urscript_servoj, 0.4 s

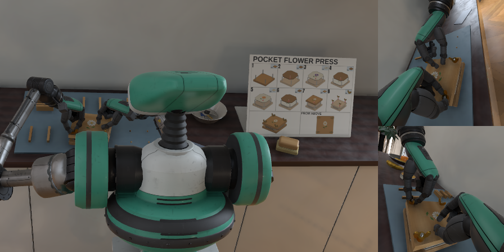R joints 39 -13 -26 101 -152 69 172, 544 162 71, 9 49 -87, 66 62 42, 0, tips 15 36 123, 16 58 125, 6 44 75, -10 40 66, -22 39 59. L joints 44 59 -15 110 86 -82 -28, 514 258 72, 0 1 -100, -53 85 1, 2, tips 16 -35 123, 16 -60 124, 6 -44 73, -10 -40 65, -21 -39 59. Torso joints 128. Base. Camera -918 218 1184, 78 -19 -60, -15 -98 12
servoj([0.6812, -0.2254, -0.4615, 1.7555, -2.6565, 1.1982, 3.0001]) # right
rq_move(255) # right
set_thumb([0.015, 0.036, 0.123]) # right
set_index([0.016, 0.058, 0.125]) # right
set_middle([0.006, 0.044, 0.075]) # right
set_ring([-0.010, 0.040, 0.066]) # right
set_little([-0.022, 0.039, 0.059]) # right
servoj([0.7746, 1.0282, -0.2562, 1.9238, 1.5006, -1.4260, -0.4902]) # left
rq_move(251) # left
set_thumb([0.016, -0.035, 0.123]) # left
set_index([0.016, -0.060, 0.124]) # left
set_middle([0.006, -0.044, 0.073]) # left
set_ring([-0.010, -0.040, 0.065]) # left
set_little([-0.021, -0.039, 0.059]) # left
set_torso([0.128])
set_base([0.000, 0.000, 0.0000])

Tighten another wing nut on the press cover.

servoj([0.6743, -0.2227, -0.4624, 1.7387, -2.6563, 1.1863, 2.9906]) # right
rq_move(210) # right
set_thumb([0.010, 0.019, 0.127]) # right
set_middle([0.006, 0.044, 0.074]) # right
set_little([-0.021, 0.039, 0.059]) # right
servoj([0.8729, 0.9611, -0.3148, 1.7964, 1.5938, -1.5505, -0.7642]) # left
rq_move(255) # left
set_thumb([0.017, -0.048, 0.119]) # left
set_index([0.018, -0.047, 0.120]) # left
set_middle([0.006, -0.044, 0.071]) # left
set_ring([-0.010, -0.040, 0.063]) # left
set_little([-0.021, -0.039, 0.058]) # left
